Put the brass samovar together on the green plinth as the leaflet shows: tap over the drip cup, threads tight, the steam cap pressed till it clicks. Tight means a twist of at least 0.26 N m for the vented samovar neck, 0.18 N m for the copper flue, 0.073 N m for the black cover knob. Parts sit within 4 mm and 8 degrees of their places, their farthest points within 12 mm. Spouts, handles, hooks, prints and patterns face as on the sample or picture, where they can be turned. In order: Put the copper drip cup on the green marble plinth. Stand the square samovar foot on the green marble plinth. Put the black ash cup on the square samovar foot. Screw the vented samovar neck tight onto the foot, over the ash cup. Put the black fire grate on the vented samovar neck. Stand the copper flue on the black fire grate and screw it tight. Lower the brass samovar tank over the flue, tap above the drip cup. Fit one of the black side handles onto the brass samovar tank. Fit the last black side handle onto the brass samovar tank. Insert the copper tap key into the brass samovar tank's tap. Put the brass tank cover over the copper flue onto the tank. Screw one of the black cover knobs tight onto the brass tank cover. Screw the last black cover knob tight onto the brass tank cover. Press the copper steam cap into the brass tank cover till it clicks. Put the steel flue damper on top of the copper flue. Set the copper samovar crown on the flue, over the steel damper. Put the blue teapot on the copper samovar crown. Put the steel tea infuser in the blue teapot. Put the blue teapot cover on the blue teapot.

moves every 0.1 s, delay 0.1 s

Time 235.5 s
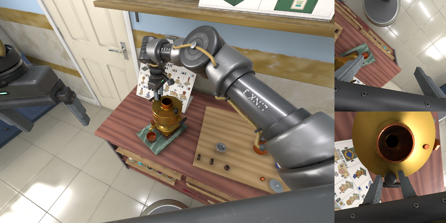C549 R487626384500600500462500408035e523540332 L439561293500600500401500485110e379487270

R500500500500439500500e500503501
R500500500500439500500e500501501
R500500500500438500500e500499500
R500500500500438500500e500499500
R500500500500438500500e500500500
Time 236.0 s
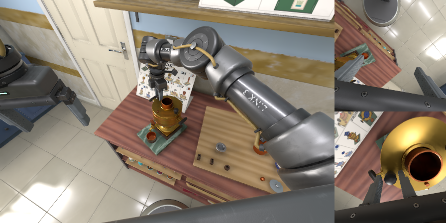C549 R487626384500600500558500419035e523540332 L439561293500600500401500485110e379487270

R500499499500439500500e500499499
R500500500499438500500e499499500
R500499500499438500500e499500501
R500500500500439501500e501501500
R500500500500439501500e502500501
